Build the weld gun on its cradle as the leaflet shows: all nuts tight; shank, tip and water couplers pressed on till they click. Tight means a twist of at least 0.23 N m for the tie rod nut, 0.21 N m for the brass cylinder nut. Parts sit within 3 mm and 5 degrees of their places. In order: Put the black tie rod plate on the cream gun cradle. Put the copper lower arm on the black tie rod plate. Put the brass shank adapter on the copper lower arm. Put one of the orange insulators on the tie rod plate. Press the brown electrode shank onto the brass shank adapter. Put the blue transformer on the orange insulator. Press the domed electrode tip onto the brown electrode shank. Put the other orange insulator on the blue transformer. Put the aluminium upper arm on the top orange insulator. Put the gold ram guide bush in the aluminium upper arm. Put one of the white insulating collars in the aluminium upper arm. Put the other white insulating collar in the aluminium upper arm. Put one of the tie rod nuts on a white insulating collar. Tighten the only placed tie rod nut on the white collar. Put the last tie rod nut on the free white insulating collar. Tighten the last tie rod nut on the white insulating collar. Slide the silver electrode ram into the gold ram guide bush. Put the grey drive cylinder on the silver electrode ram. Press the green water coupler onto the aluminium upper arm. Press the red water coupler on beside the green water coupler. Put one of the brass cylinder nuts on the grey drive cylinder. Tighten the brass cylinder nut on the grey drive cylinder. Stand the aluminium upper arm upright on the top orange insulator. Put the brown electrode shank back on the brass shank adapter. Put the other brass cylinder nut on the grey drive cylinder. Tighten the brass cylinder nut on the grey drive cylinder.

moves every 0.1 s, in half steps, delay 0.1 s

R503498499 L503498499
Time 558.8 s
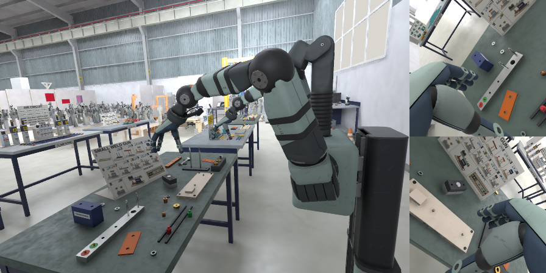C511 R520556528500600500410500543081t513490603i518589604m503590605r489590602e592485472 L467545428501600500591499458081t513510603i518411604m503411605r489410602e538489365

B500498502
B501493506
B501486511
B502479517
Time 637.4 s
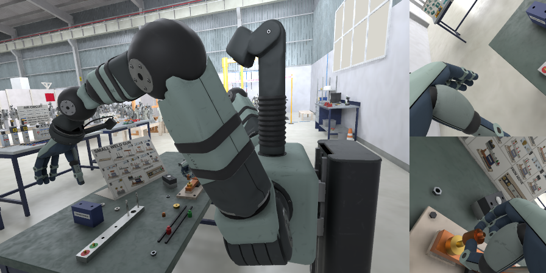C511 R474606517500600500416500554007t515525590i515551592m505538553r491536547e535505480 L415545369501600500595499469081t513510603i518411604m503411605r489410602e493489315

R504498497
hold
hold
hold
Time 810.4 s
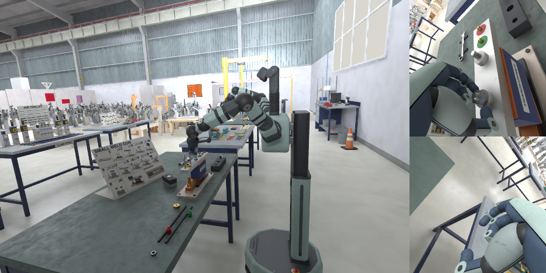C511 R533550727500600500413500549026t513513591i513566591m505537562r492534555e618513707 L482589543500600500526500404015t514480590i514442591m505463562r491466555e550509504

L501498498500390500500
L503498499500390500500e521466524
L503498499500390500500
L503498499502390501500
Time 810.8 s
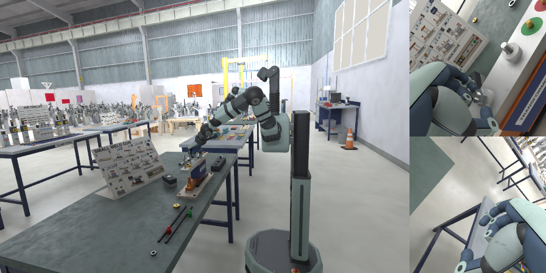C511 R533550727500600500413500549026t513513591i513566591m505537562r492534555e618513707 L483589542501600500589499454015t514480590i514442591m505463562r491466555e559502505

L502500501502390501500
L501500503500390500500
L501500503500388500500
L502498501500390500500
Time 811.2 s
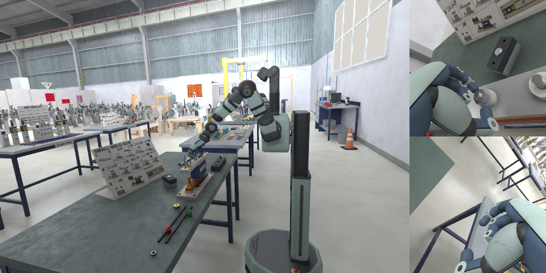C511 R533551727500600500413500549026t513513591i513566591m505537562r492534555e618513707 L483589542500600500594500534015t514480590i514442591m505463562r491466555e554494527

L503500499500390500500
L503500499502388501500
L503500499502388501500
L501500498501390498500
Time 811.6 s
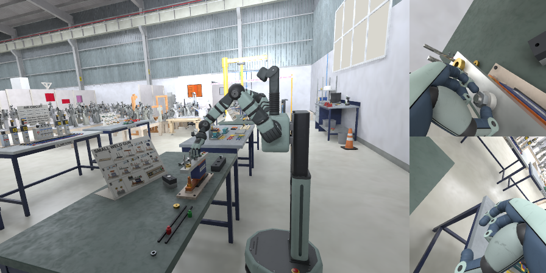C511 R533551728500600500413500549026t513513591i513566591m505537562r492534555e618513707 L483589543500600500537500593015t514480590i514442591m505463562r491466555e544499550

L501502498501398498500e451570569
L502502501502438501500
L503498499500480500500
L506498497
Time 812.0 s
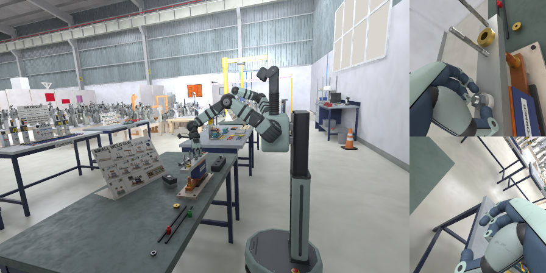C511 R533551728500600500413500549026t513513591i513566591m505537562r492534555e619513707 L483589543500600500470500595015t514480590i514442591m505463562r491466555e535510563

hold
hold
hold
L498500499t500497500i500503500
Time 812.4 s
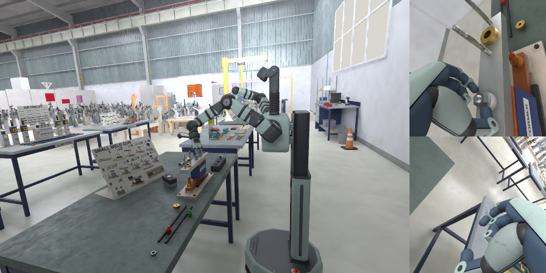C511 R534550728500600500413500549026t513513591i513566591m505537562r492534555e619513707 L484589543500600500469500595015t514480590i514442591m505463562r491466555e535511563

L500500500500502500500t500495500i500505500
L501500498502504501500
Lt500497500i501505500
Lt500501499i501502499
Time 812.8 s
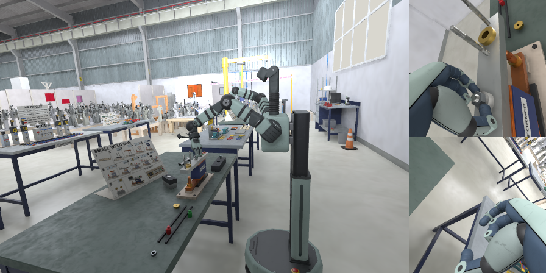C511 R533551728500600500413500549026t513513591i513566591m505537562r492534555e619513707 L483589544500600500470500596010t514476591i514445592m505463562r491466555e535510563

Lt500496497i501507496m501500498r500500499
Lt501490495i502511494m501500497r500500497
Lt501488495i502512494
L503500499t501487495i502513494m500500497r500500498
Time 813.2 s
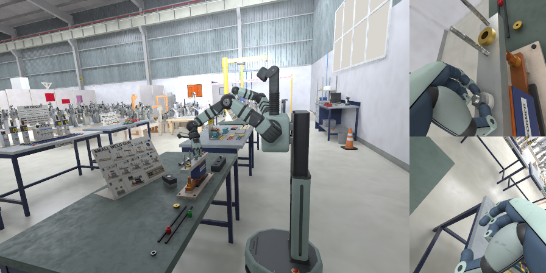C511 R533551728500600500413500549026t513513591i513566591m505537562r492534555e619513707 L483589544500600500471500596010t514477590i515445592m505463560r491466554e535510563

L503500499500502500500r500500498
L504500497500516500500m500500497r500500498
L504500497500530500500t501487494i503514493r500500498
L505500496500548500500
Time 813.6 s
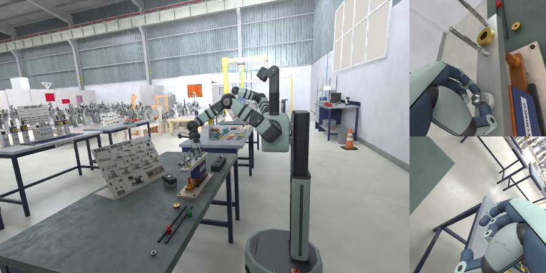C511 R533551728500600500413500549026t513513591i513566591m505537562r492534555e619513707 L483589544500600500476500597010t515476591i514445592m506463557r491466551e536509562

L505500496500562500500m500500498r500499498
L503500495499566502500
L503500495499566502500
L503500495500566500500m500499498r500499498
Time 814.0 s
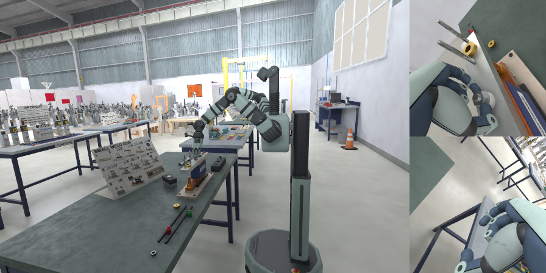C511 R533551728500600500413500549026t513513591i513566591m505537562r492534555e619513707 L483589543500600500518500598010t516477591i516446592m506463555r491465549e542501555

L501500494500568500500
L501500494500568500500
L500500496500566500500
L500500496500566500500
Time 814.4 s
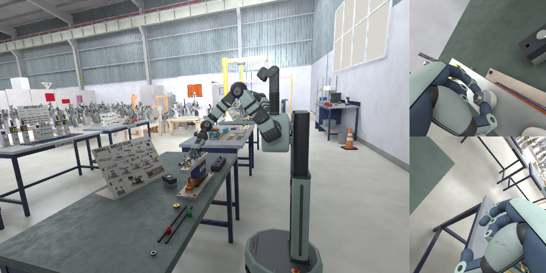C511 R533551728500600500413500549026t513513591i513566591m505537562r492534555e618513707 L483589543500600500564500577010t515476591i516446592m506462553r491464547e549495546

L500500496499568502500
L500500496499568502500
L500500496500566500500
L499498497500568500500
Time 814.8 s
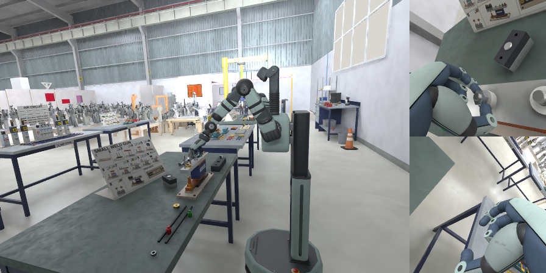C511 R533551728500600500413500549026t513513591i513566591m505537562r492534555e618513707 L483589542500600500593500536010t515476591i516446592m506462553r491464547e555493532

L501498498500568500500
L501498498500568500500
L501500498499568502500
L501500498499568502500
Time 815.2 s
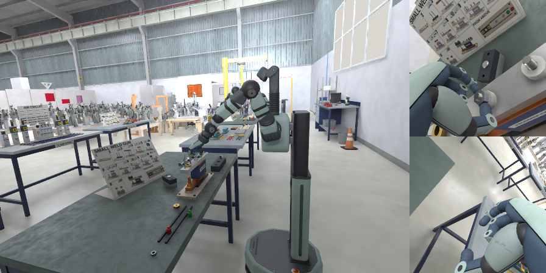C511 R533551727500600500413500549026t513513591i513566591m505537562r492534555e618513707 L482589542500600500599500485010t515476591i516446592m506462553r491464547e559496515

L501498498500568500500
L503498499500568500500e488532467
L503500499499562502500
L504500497499540502500
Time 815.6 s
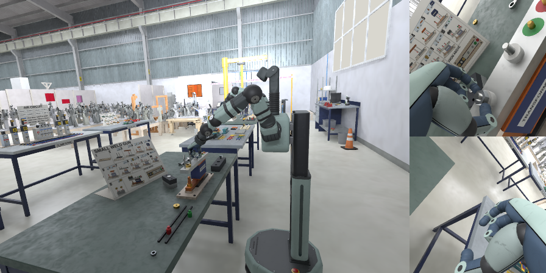C511 R533551727500600500413500549026t513513591i513566591m505537562r492534555e618513707 L482589543500600500579500439010t515476591i516446592m506462553r491464547e558502506

hold
hold
hold
L504500497t501490496i501511495
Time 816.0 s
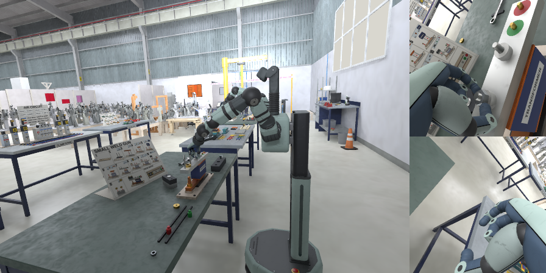C511 R533551728500600500413500549026t513513591i513566591m505537562r492534555e619513707 L482589543499600500567501426009t515476591i516446592m506462553r491464547e557504504

Lt500497499i500504499
Lt500501500i500499500
L504500497499496497500
Lt500502500
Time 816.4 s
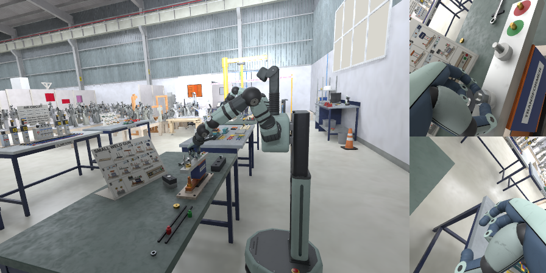C511 R533551727500600500413500549026t513513591i513566591m505537562r492534555e619513707 L482589543499600500567501426010t515476591i516446593m506462553r491464547e557504504

L503500499500490500500t500502500i500499500
L504500500500452500500t500503500i500497499
L505498498500412500500t500502500
L504496500500394500500
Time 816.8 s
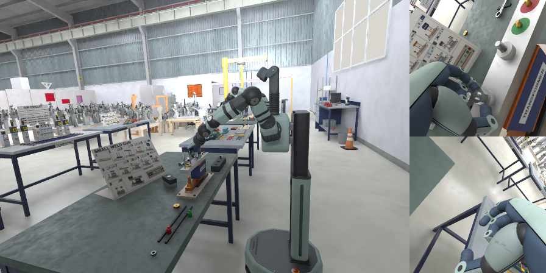C511 R533551727500600500413500549026t513513591i513566591m505537562r492534555e618513707 L482589542501600500579500438013t515478591i516443592m506462553r491464547e558503506

L504498502500390500500i499499500m500501504r500501504
L504500502500390500500t499500500i499500500m500502506
L502498501500390500500m500501506r500500505
L502498501502390501500m500500505r500501505
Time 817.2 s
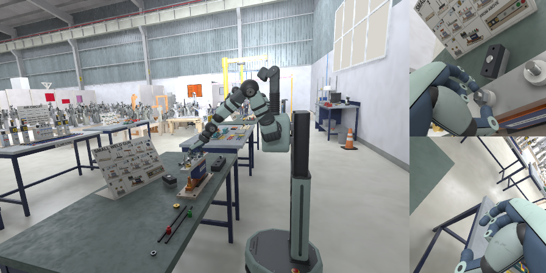C511 R533551727500600500413500549026t513513591i513566591m505537562r492534555e618513707 L483589542501600500599499514014t515479591i515441592m506463556r491465550e557494524

L503498499502396501500m500500504
L503500499500434500500i499500500
L503500499500476500500r500500501
hold
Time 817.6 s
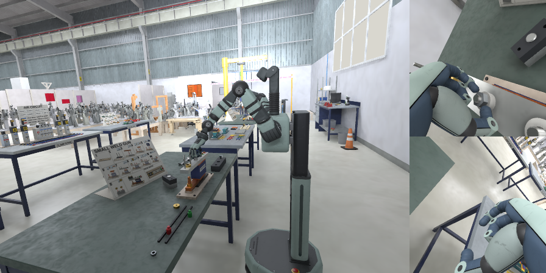C511 R533551728500600500413500549026t513513591i513566591m505537562r492534555e618513707 L483589543500600500568500574014t514479591i515442592m506464562r491466555e550494545

hold
hold
hold
hold
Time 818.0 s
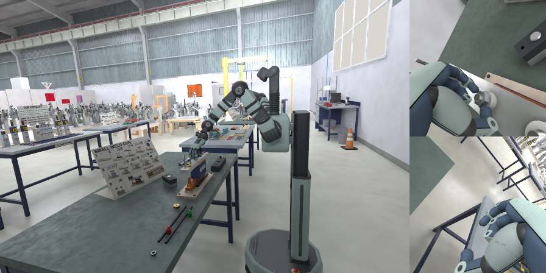C511 R533550727500600500413500549026t513513591i513566591m505537562r492534555e619513707 L483589543500600500566500575014t514479591i514442592m506464562r491466555e550494546

L502498501
L503498499
hold
hold
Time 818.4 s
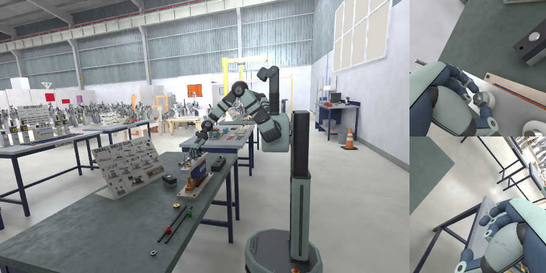C511 R533551728500600500413500549026t513513591i513566591m505537562r492534555e618513707 L483589543500600500566500575014t514479591i514442592m506464562r491466555e550494546

hold
Lt500497500i500504500
Lt500495500i500505500
Li500505500
Li500505500
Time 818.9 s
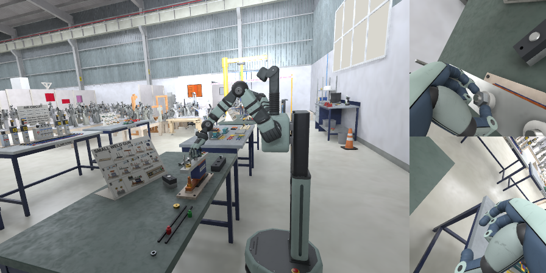C511 R533551728500600500413500549026t513513591i513566591m505537562r492534555e618513707 L483589543500600500566500575010t514477591i514445592m506464562r491466555e550494546

Li500505500
Lt500500498i501504498
L501500498t501490494i502511493m500500498r500500498
Lt502482490i504518488m500500497
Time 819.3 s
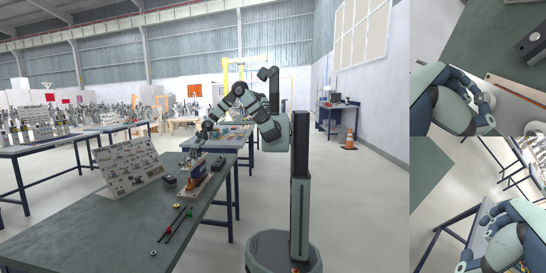C511 R533551727500600500413500549026t513513591i513566591m505537562r492534555e618513707 L483589543500600500566500575006t514475590i515448592m506464562r491466555e550494546

Lt503481490i504518488r500500498
Lt503482491i504517489m500500497r500500498
Lt503484493i503516491r500500498
Lt503486493i503515492m500500497r500500498
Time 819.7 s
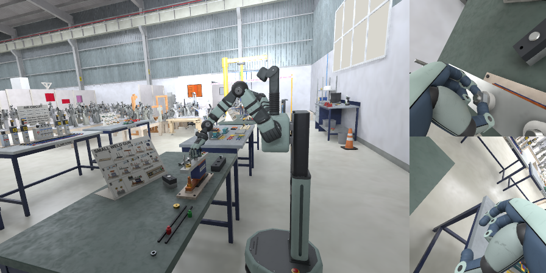C511 R533551728500600500413500549026t513513591i513566591m505537562r492534555e618513707 L483589543500600500566500575004t514473590i515449591m506464558r491466552e550494546

L501500498500504500500t503487493i503514492r500500498
L503500499499516502500t503487494m500500497r500500498e501500480
L503500499499530502500i503513493r500499498
L501498498500550500500m500500498r500499498
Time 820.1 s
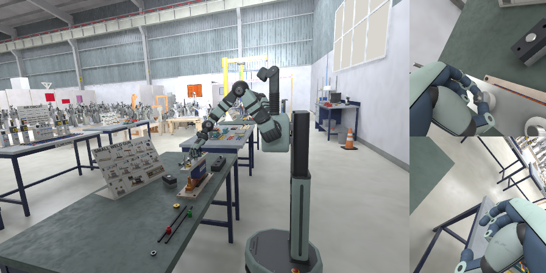C511 R533551728500600500413500549026t513513591i513566591m505537562r492534555e618513707 L483589543500600500572500569004t514473590i515450592m506464555r491466550e550494544

L504498497500564500500t502488494i503512493m500499498r500499498
L504498497500570500500
L503498499500572500500m500499499r500499499
L503498499500572500500t501489494
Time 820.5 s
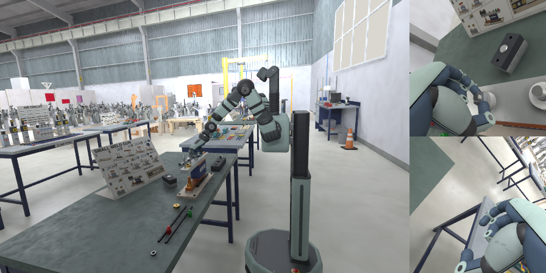C511 R533551727500600500413500549026t513513591i513566591m505537562r492534555e618513707 L483589543500600500596500528005t515473590i515450591m506463553r491465547e555493531

L503498499501570503500t501489495
L503496499501570503500
L503496499500572500500
L503496499498572499500
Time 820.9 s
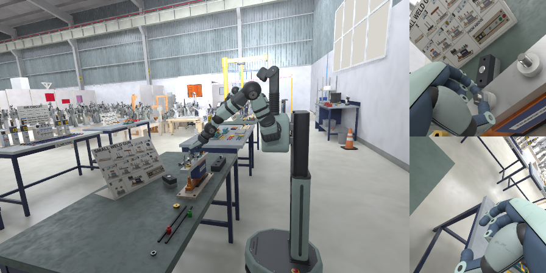C511 R533551727500600500413500549026t513513591i513566591m505537562r492534555e618513707 L482589543500600500597500475005t515473590i515450592m506462553r491464547e559497513

L504496500499566502500
L504496500499542502500
hold
hold
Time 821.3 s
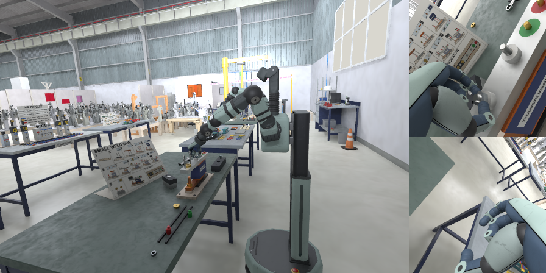C511 R533551727500600500413500549026t513513591i513566591m505537562r492534555e619513707 L482589543499600500580500440005t515473590i515450592m506462553r491464547e559502506

L505496498501516498500
L505496498501534498500
L503498499500550500500
L504498500499562502500
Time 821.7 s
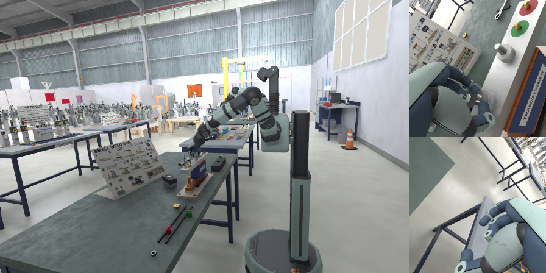C511 R533551727500600500413500549026t513513591i513566591m505537562r492534555e619513707 L482589543500600500569500427005t515473590i515450592m506462553r491464547e558503505

L505498498497568501500
L505498498498568499500
L505498498498568499500
L505498498500570500500
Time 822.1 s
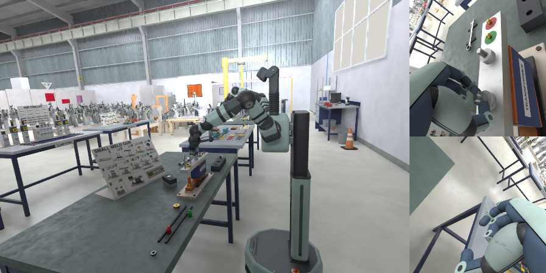C511 R533551727500600500413500549026t513513591i513566591m505537562r492534555e619513707 L482589543500600500525500403005t515473590i515449592m506462553r491464547e551507506

L505498498498570499500
L505498498498570499500
L505498498498570499500
L505498498498564499500
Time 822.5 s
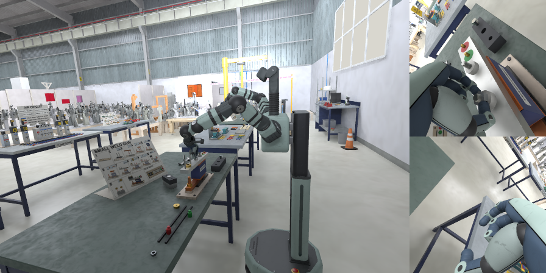C511 R533551728500600500413500549026t513513591i513566591m505537562r492534555e619513707 L482589544500600500473500404005t515473590i515449592m506462553r491464547e541513511

L505498496500540500500
L505498496500514500500
hold
hold
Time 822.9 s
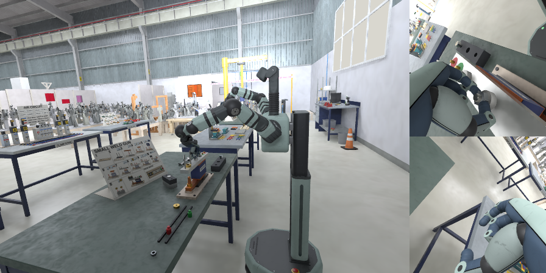C511 R533551728500600500413500549026t513513591i513566591m505537562r492534555e619513707 L482589544500600501450500413005t516473590i515449592m506462553r491464547e536516516

L505498496498514499500
L505498496498532499500
L506500497498548499500
L506500497498560499500
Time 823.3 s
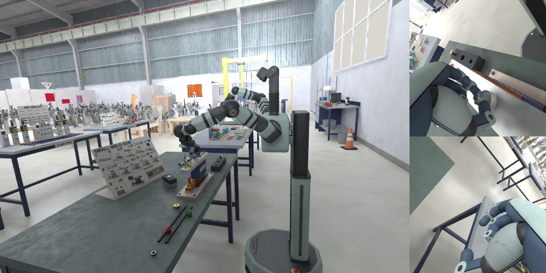C511 R533551728500600500413500549026t513513591i513566591m505537562r492534555e619513707 L482589544500600501437500422005t516473590i515449592m506462553r491464547e534518518

L505500496498566499500
L505500496497568501500
L505500496499566502500e478514547
L505500496500566500500
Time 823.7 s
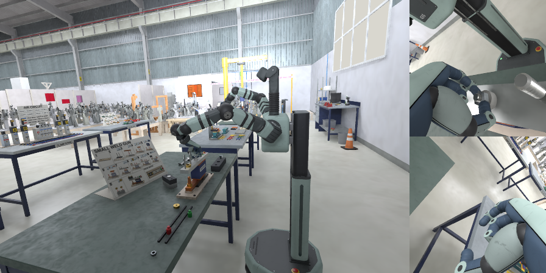C511 R533551728500600500413500549026t513513591i513566591m505537562r492534555e619513707 L483589544499600500408500461005t516473590i515450592m506462553r491464547e528522526

L503500495498566499500
L503500495498566499500
L503500495497568501500
L501500494497564501500
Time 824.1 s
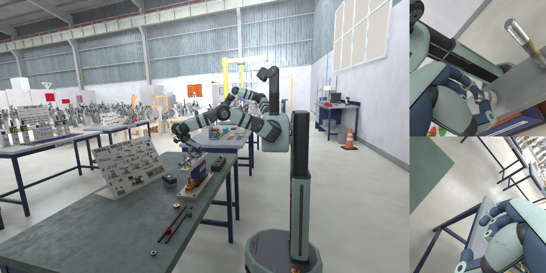C511 R533551728500600500413500549026t513513591i513566591m505537562r492534555e619513707 L483589545500600501401500510005t517473590i515449592m506462553r491464547e525523535

L501500494500538500500t498489494
L501500494500512500500
hold
hold
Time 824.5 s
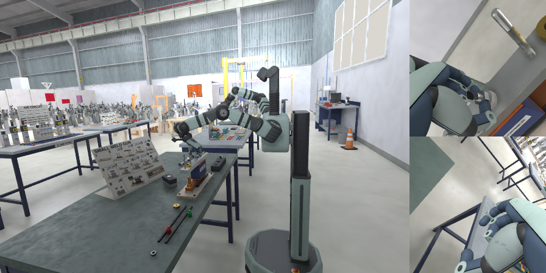C511 R533551728500600500413500549026t513513591i513566591m505537562r492534555e619513707 L483589545500600500406500534005t516473590i515449592m506462553r491464547e525523541

hold
Lt498492496i502510495
Lt500497499i501504499
Lt500501500i500499500
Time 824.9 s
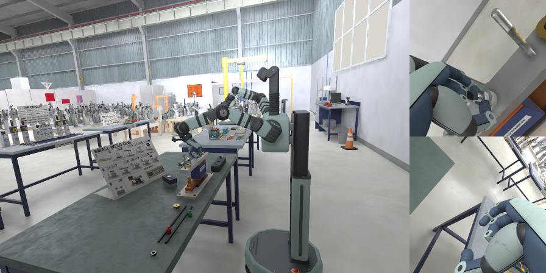C511 R533551728500600500413500549026t513513591i513566591m505537562r492534555e619513707 L483589545500600500406500534005t516474590i515449592m506462553r491464547e525523541

L500500496500498500500
L501500494500496500500t500501500i500499500
L501500494500490500500t500501500i500499500
L501500494500456500500t500504500i500497500
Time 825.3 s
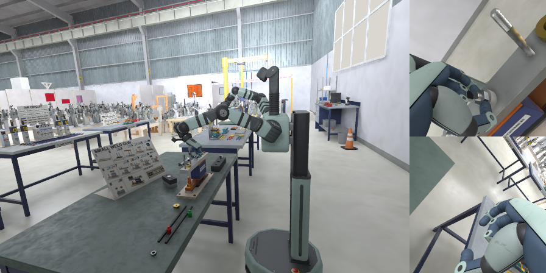C511 R533551728500600500413500549026t513513591i513566591m505537562r492534555e619513707 L483589545500600501405500532007t516475591i515448592m506462553r491464547e525523541

L501500494500418500500t499506501i499493500m500501503r500501502
L503500495500400500500t498504500i498492500m500500505r500502505
L504498497502398501500t498501500i498492500m500500505r500502505
L504498500502398501500m500500505r500501505
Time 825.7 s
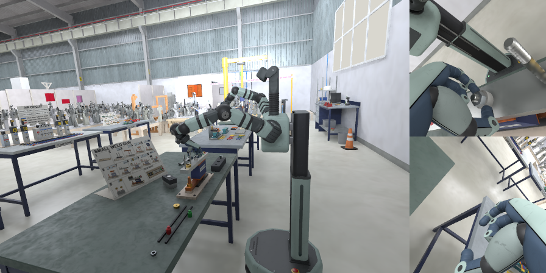C511 R533551727500600500413500549026t513513591i513566591m505537562r492534555e619513707 L482589543500600500403500474014t515480591i514443591m506463556r491466550e526523531

L504498500500398500500i500499501m500500504r500500504
L503498499501398498500i500502500m500501504
L501498498503398499500
L502498496502398501500i500502500
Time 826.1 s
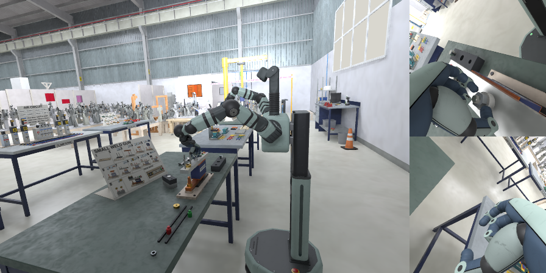C511 R533551727500600500413500549026t513513591i513566591m505537562r492534555e619513707 L483589544500600500449500414015t514479591i514440592m506464562r491466555e534517518

L504498497502400501500
L503498499502402501500e563470456
L500498500500400500500
L501498498500400500500
